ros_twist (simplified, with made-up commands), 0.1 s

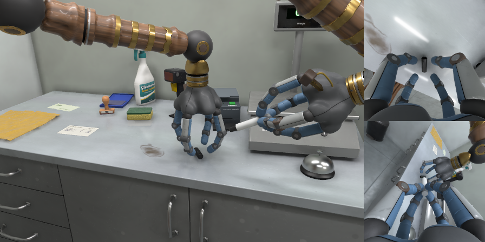R 738 -205 178, 12 87 -47, 99 -5 15, 11, tips 0 -14 178, 16 0 178, 0 16 178, -15 0 178. L 815 2 38, 0 0 -100, 100 -5 0, 57, tips 0 38 179, 38 0 179, 0 -38 179, -38 0 179. Camera 82 -337 430, 82 44 -36, 46 -89 -3

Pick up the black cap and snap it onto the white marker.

right_twist: {linear: {x: 0.000, y: 0.000, z: 0.000}, angular: {x: 0.00, y: 0.00, z: 0.00}}
right_gripper: {position: 0.000}
right_thumb: {thumb_x: 0.000, thumb_y: 0.000, thumb_z: 0.000}
right_index: {index_x: -0.003, index_y: -0.014, index_z: 0.003}
right_middle: {middle_x: 0.000, middle_y: 0.000, middle_z: 0.000}
right_ring: {ring_x: 0.000, ring_y: 0.000, ring_z: 0.000}
left_twist: {linear: {x: 0.003, y: 0.010, z: -0.062}, angular: {x: 0.00, y: 0.03, z: 0.00}}
left_gripper: {position: 0.036}
left_thumb: {thumb_x: 0.000, thumb_y: -0.039, thumb_z: 0.001}
left_index: {index_x: -0.035, index_y: -0.005, index_z: 0.002}
left_middle: {middle_x: 0.000, middle_y: 0.035, middle_z: 0.002}
left_ring: {ring_x: 0.043, ring_y: 0.000, ring_z: 0.002}
